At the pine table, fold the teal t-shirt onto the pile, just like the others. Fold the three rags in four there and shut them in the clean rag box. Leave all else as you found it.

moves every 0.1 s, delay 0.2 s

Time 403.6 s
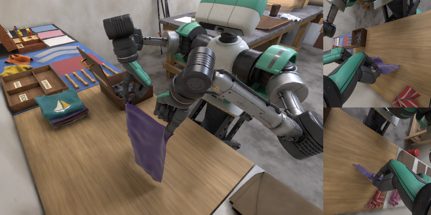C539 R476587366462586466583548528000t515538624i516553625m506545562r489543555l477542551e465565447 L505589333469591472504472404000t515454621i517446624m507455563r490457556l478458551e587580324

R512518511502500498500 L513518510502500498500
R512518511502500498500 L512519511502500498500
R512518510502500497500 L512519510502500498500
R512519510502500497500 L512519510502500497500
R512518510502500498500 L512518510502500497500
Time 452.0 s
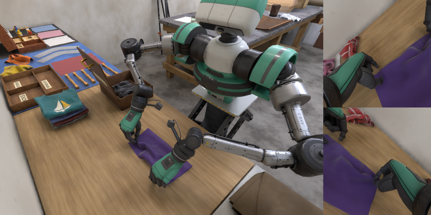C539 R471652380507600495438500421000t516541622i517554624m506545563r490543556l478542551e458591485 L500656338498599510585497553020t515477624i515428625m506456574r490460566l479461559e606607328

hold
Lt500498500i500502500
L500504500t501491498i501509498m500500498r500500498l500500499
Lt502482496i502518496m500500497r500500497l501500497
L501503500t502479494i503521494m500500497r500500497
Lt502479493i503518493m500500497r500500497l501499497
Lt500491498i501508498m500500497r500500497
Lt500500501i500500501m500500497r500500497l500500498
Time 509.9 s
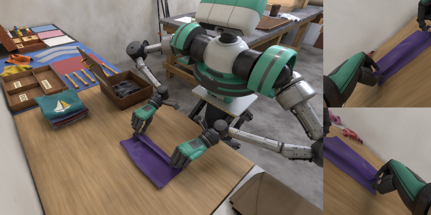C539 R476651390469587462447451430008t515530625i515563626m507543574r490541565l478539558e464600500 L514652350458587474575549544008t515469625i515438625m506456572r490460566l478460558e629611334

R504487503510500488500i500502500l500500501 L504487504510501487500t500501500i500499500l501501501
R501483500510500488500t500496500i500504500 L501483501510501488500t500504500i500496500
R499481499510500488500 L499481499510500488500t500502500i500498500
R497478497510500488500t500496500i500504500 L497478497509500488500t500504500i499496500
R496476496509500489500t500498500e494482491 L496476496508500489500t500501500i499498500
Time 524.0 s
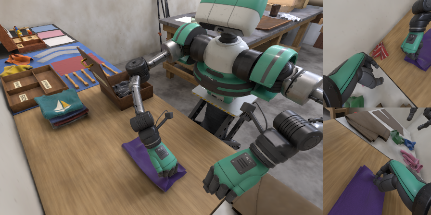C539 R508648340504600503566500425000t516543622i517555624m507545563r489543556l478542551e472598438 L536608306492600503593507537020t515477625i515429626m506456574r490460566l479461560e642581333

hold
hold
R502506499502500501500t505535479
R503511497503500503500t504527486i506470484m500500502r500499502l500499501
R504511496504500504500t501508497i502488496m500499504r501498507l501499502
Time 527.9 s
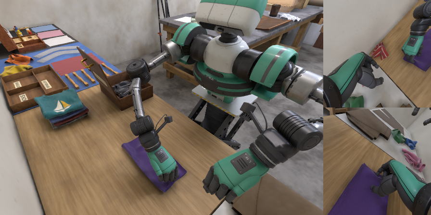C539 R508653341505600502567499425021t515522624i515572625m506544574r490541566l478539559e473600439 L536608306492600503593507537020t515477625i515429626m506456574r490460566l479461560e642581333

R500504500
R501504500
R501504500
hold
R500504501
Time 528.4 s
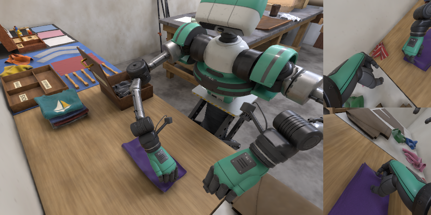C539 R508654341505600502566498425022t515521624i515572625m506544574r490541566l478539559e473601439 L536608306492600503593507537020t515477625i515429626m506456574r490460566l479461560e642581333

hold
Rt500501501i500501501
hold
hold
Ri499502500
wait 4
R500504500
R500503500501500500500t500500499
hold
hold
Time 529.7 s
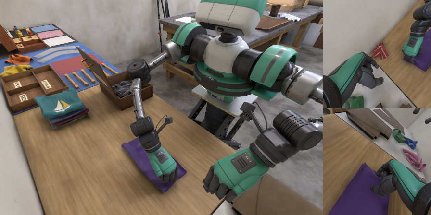C539 R508654341504600503566499425022t515521625i515573626m506544574r490541566l478539559e473601439 L536608306492600503593507537020t515477625i515429626m506456574r490460566l479461560e642581333

R500503501i500501500
hold
hold
R500504501
Rt500500501
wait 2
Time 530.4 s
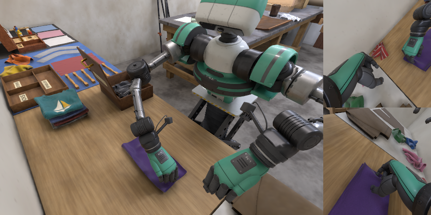C539 R508654341505600503566499425022t515521624i515573625m506544574r490541566l478539559e473601439 L536608306492600503593507537020t515477625i515429626m506456574r490460566l479461560e642581333

Rt500503499i500496499
Rt501512498i502488498m500500498r500500498l501500498
Rt502520495i503480495m500500497r500500497
R501504500t501519495i502483495m500500497r500500497l501500497
Rt502518494i502485495m500500497r500500497
R501502500t500506499i500496500m500500497r500500497l500500498
R500503501t500501501i500500501m500500497r500500497l500500498
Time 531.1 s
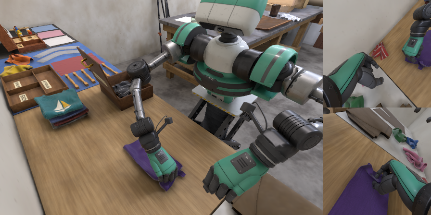C539 R508655341504600503566500425000t516537621i517555621m506544571r490541563l479539557e473601439 L536608306492600503593507537020t515477625i515429626m506456574r490460566l479461560e642581333

Rt499499501i499502501m500500497r500500497l500501498
Rt499498502i499502502m500500497l500501498
R500505500t499496502i499503502m500500497r500501498l500501498
Rt499495502i499504502m500500499r500501500l500500499
R499505501t499493502i499506502m500500502r500500502l500500502
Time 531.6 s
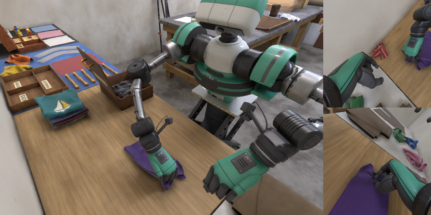C539 R508655341504600503566499425000t516539621i517556623m506544566r490540559l479540554e473601439 L536608306491600503593507537020t515477625i515429626m506456574r490460566l479461560e642581333

R499505501t499490502i499509502m500500504r500499506l501499506
R499505501501500500500t499489502i499510502m500498505r500500505l500499505
Rt499489502i498510502m500498505r500500503l500499504
R499504501t499490502i498510502r500500502
Rt499493502i498507502m500500502r500500502
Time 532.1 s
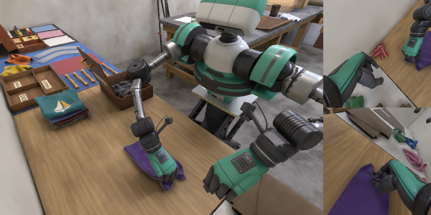C539 R508654341505600503566499425001t516535623i516559624m507543569r490540563l479539558e473601438 L536608306492600503593507537020t515477625i515429626m506456574r490460566l479461560e642581333

Rt500500501i500501501m500502502
Rt501506499i501495499m500502500r500500499l501500499
Rt501510498i501492498m500500497r500500497l501500497
Rt501516495i502486495m500500497
Rt502519493i503483493m500500497r500500497l501500497
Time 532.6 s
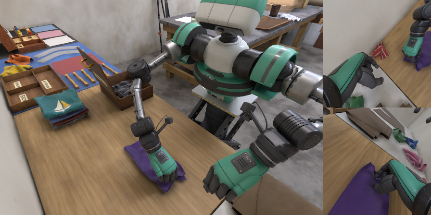C539 R508654341505600503566499425006t515532624i516561625m507543573r490540565l479539559e473601438 L536608306492600503593507537020t515477625i515429626m506456574r490460566l479461560e642581333

Rt502525489i504477489m500500497r500500497
Rt503525488i505476487m500500497l500500498
Rt504533481i506469480m500500497r500500497l500500498
R500504501t505534480i507467479m500500497l500501498
R500504500t505535479i508466478m500500497r499501497l500501498
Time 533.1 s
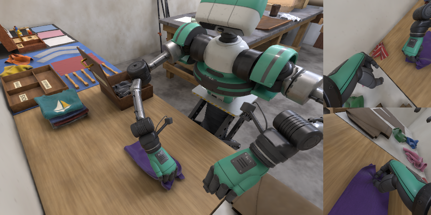C539 R508654341504600503566500425000t516540622i517554623m507543568r491540560l479539555e473601438 L536608306492600503593507537020t515477625i515429626m506456574r490460566l479461560e642581333

Rt505536478i508465477
Rm500501498l500501499
R500505501t505536478i508464476r500501499l500501499
Rm500501499
Rt505536478r500501499l500501499
Rr500501499
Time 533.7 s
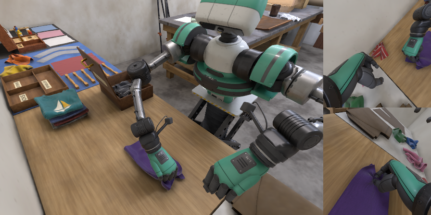C539 R508654341505600503566499425000t516542622i517554623m507545563r490542556l478541551e473601438 L536608306492600503593507537020t515477625i515429626m506456574r490460566l479461560e642581333

R500504501
Rt505536478r500501500
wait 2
R501500498
R503495496
R506490492
R508486489
R511486486499500500500t505536477
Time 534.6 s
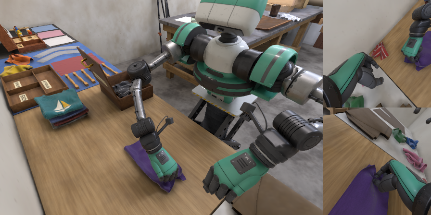C539 R509653339505600504567500425000t516542622i517555624m507545563r490543556l478542551e474601438 L536608306492600503593507537020t515477625i515429626m506456574r490460566l479461560e642581333

R513488485
R514491484499500499500
R514493483498500499500
R512495485
R509497489
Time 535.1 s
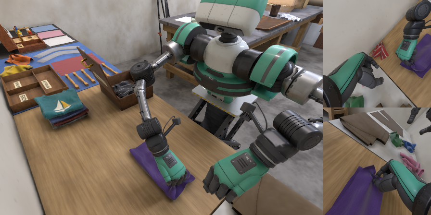C539 R516647332506600503567498425000t516542622i517555624m507545563r490543556l478542551e478598431 L536608306492600503593507537020t515477625i515429626m506456574r490460566l479461560e642581333

R505499494
hold
hold
hold
R500506503499500499500t505536479
R501511505498500498500t504530484i507469482m500500501r500500501l501499501
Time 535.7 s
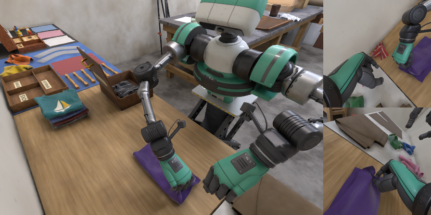C539 R519646328506600502567497425000t516542622i517555624m507545563r490543556l478542551e482598426 L536608306492600503593507537020t515477625i515429626m506456574r490460566l479461560e642581333

R500512506497500498500t501512495i503485494m499500504r500499502l501499504
R501509505497500498500t499494502i499502501m499500507r500498505l500499505
R501505503498500498500t498490502i498507501m500499509r500498508l501498507e496502505
Rt498490502i498507502l500499505
R501500500499500499500t499491501i498508501m500499504r500499504l501499503
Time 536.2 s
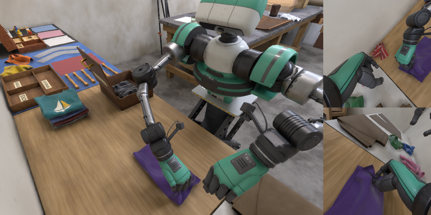C539 R519651330508600498566493426000t516540623i518555624m506544567r490542559l478541554e480602430 L536608306492600503593507537020t515477625i515429626m506456574r490460566l479461560e642581333

Rt500497500i499503500r500500502l500500501
R501500500499500499500t501496500i500504500
R502500499499500499500t501499500i500501500
R505499495498500499500t500496500i500504500
R509498491498500499500t500498500i500502500
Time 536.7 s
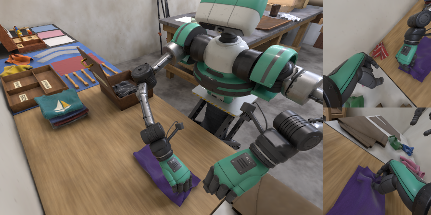C539 R520651330510599496566490426009t515529624i515564625m506543574r490540566l479539560e480602431 L536608306492600503593507537020t515477625i515429626m506456574r490460566l479461560e642581333

R513497487498500498500t500496500i500504500
R514495485t500498500i500502500
R510489489500501500500t500497500i500503500
R505483494501502502500
R502479498502503502500t500498500i499503500 L500499501
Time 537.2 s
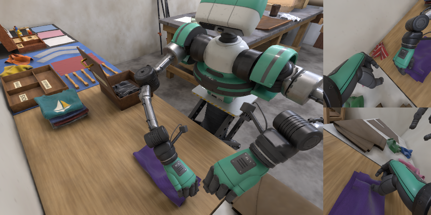C539 R524650326513599494566486426015t515525624i515568626m506543574r490540566l479539560e484603427 L536608306492600503593507537020t515477625i515429626m506456574r490460566l479461560e642581333

R501477500503503502500e496480496
R499480501502504502500e494480498
R497485502502505502500t500499500
R494487505502505501500
R491488508502506501500
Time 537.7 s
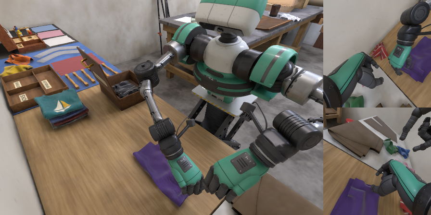C539 R526640324510599496562491422019t515523624i515571626m506543574r490540566l479539560e483595424 L536608306492600503593507537020t515477625i515429626m506456574r490460566l479461560e642581333

R489489511502506501500
R487490514502505501500
R485491516502505501500
R483491518502506501500
R481493520502506501500
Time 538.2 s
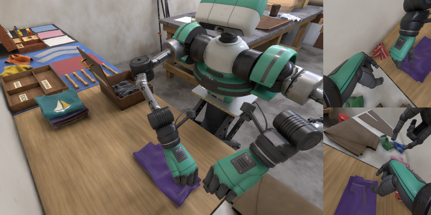C539 R521634328507600499554495416020t515522624i515571626m506543574r490540566l479539560e478590429 L536608306492600503593507537020t515477625i515429626m506456574r490460566l479461560e642581333

R480495521502505501500e484492520
R482498519502504501500
R486499514502503501500
R493500507
hold
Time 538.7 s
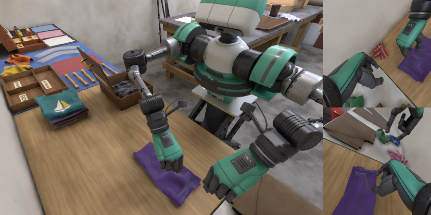C539 R511631338505600501546498411020t515522624i515571626m506543574r490540566l479539560e469587439 L536608306492600503593507537020t515477625i515429626m506456574r490460566l479461560e642581333

R501500501500500500500
hold
hold
R496500503500504500500
R491500507500508500500
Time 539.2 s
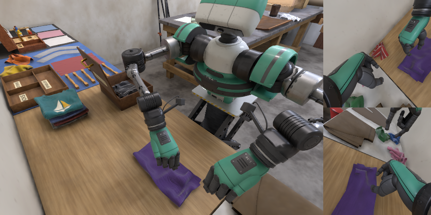C539 R509631340505600502545499411020t515522624i515571626m506543574r490540566l479539560e468587441 L536608306492600503593507537020t515477625i515429626m506456574r490460566l479461560e642581333

R485500512500512499500
R482500515500515499500t500499500i500501500
R480501516500517500500
R480502516501518500500t500498500i500502500
R481502515501518500500e493493519
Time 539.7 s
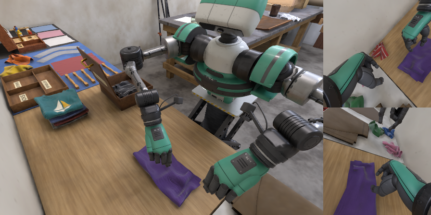C539 R503631344506600501530499404020t515522624i515572626m506543574r490540566l479539560e464586447 L536608306492600503593507537020t515477625i515429626m506456574r490460566l479461560e642581333

R482503514500518500500t500498500i500502500
R482503513500517500500
R482504512501517500500
R483504511501517500500
R483506511500518500500
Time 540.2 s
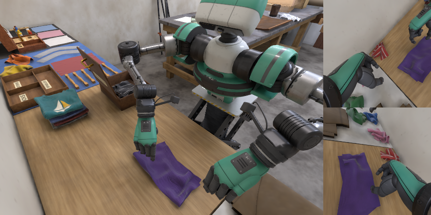C539 R493633351507600499497499400024t514520624i515574626m506543574r490540566l479539560e460584457 L536608306492600503593507537020t515477625i515429626m506456574r490460566l479461560e642581333

R483508511500518500500
R483509511500517500500t501499500
R483511510500517500500e499501507
R484513509500517500500i500501500
R486514508500518500500
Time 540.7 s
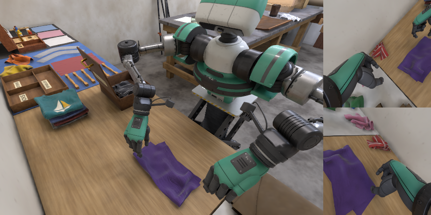C539 R483636357507600497466500406024t515519624i515575626m506543574r490540566l479539560e459585463 L536608306492600503593507537020t515477625i515429626m506456574r490460566l479461560e642581333

R488517508500517500500
R491517507500512500500
R494515505500507500500
R497509503
hold
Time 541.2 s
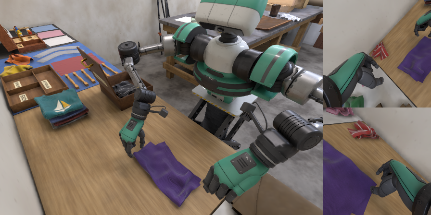C539 R476645361507600495440500420025t515519624i515575626m506543574r490540566l479539560e459588465 L536608306492600503593507537020t515477625i515429626m506456574r490460566l479461560e642581333

hold
hold
R503501498500504500500i500499500
R505503496500507501500i500500499
R506507496500511501500
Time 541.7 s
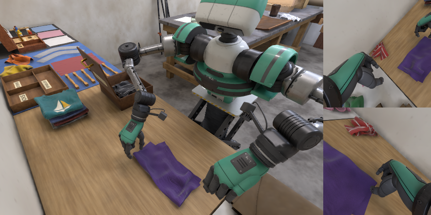C539 R475647361507600494438500422025t515519624i515575626m506543574r490540566l479539560e459589466 L536608306492600503593507537020t515477625i515429626m506456574r490460566l479461560e642581333

R506511497500513501500t500501500i500499500
R504513498500509500500t500505500i500494500m500500499r500500499l500500499e503505489
R501512500t500502500i500499500m500501500r499500500l501500500
R500507500t500504500i500497500
R499502500t501514497i502487497m500500498r500500498l500500498
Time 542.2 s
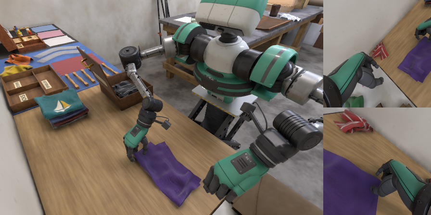C539 R478652359506600493425500434021t515521624i515572625m506543574r490540566l479539559e461592460 L536608306492600503593507537020t515477625i515429626m506456574r490460566l479461560e642581333

R498499499t500503500i500496500m500500501r501500500l500500501
R498499499t500508499i500492499m500500499r500500499l500500499
R498500499t502522493i503480493m500500498r500501498l500500498
R497500499t504538482i506465482m500500497r500500497l501500497
R497500499t504534482i506469483m500500497r500500497
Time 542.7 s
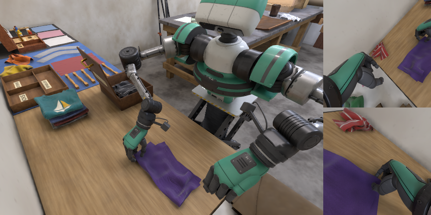C539 R477653359506600493425500433010t516529624i516565624m506544573r490540565l479539559e461593460 L536608306492600503593507537020t515477625i515429626m506456574r490460566l479461560e642581333

R497499499m500500497r500500497l501501498
R498499499t504531482i506471483m500500497r500500497l500500498
R498499499t505533481i507470482m500500497r500500497l500500498
R498500499i507469481m500500497r500501497l500500498
Rt504532482i506470482m500500497l500501498
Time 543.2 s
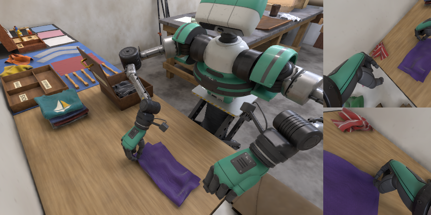C539 R476653358506600493425500433000t516540621i517554622m506544568r490540560l479540555e461593459 L536608306492600503593507537020t515477625i515429626m506456574r490460566l479461560e642581333

Rt504530484i506472484m500500497r500501498l500501498
Rt504533482i506469482m500501498
Rt505535479i507467479m500501498r499501499l500501499
Rt505536478i507466478r499501499l500501499
Rt506537478i508465477
Rr500501499
hold
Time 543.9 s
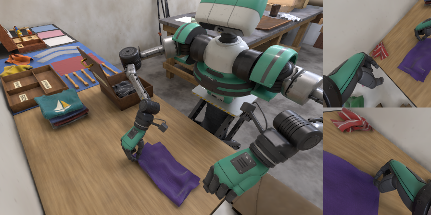C539 R475653358506600493425500433000t516541622i517554623m507545563r490542556l478542551e461593459 L536608306492600503593507537020t515477625i515429626m506456574r490460566l479461560e642581333

Rt506537477
hold
Ri508464476
R499500500501500500500
R498498499502500498500
R497497498504500495500
R495496498506500492500
R493495497508500491500
R493495496509501490500
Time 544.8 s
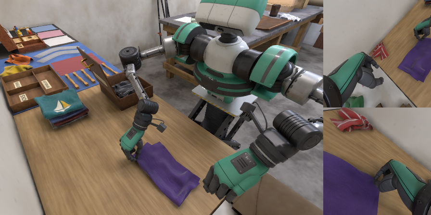C539 R475653358509600497426504433000t516542622i517554623m507545563r490543556l478542551e461592458 L536608306492600503593507537020t515477625i515429626m506456574r490460566l479461560e642581333

R494497497510501489500
R494498497509500489500
R494499497509500489500
R494501497509500489500e506498483
R494501498509500489500e507498483
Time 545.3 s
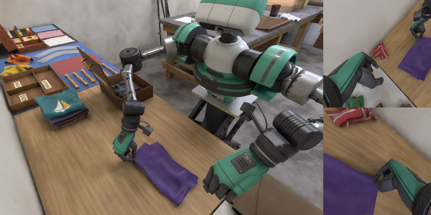C539 R472651357527595513428529437000t516542622i517554623m507545563r490543556l478542551e463591452 L536608306492600503593507537020t515477625i515429626m506456574r490460566l479461560e642581333

R495500498507500491500
R497500499505500494500
hold
R500500500
R500500500500500500500
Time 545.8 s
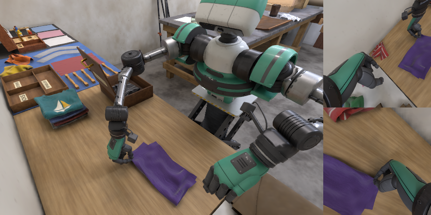C539 R470651356542587527435550442000t515542622i517554623m507545563r490543556l478542551e466591444 L536608306492600503593507537020t515477625i515429626m506456574r490460566l479461560e642581333

hold
Rt506536478i508464476
R499499500t504527486i506472485m500500502r500499502l500499501
Rt501507497i501491496m500500504r500499503l500499503
R499499500t500491502i499506501m500497508r500498508l501498507
R498499499499500500500t500491502i499507502m500499509r500499505
R496498497t500486502i498512502
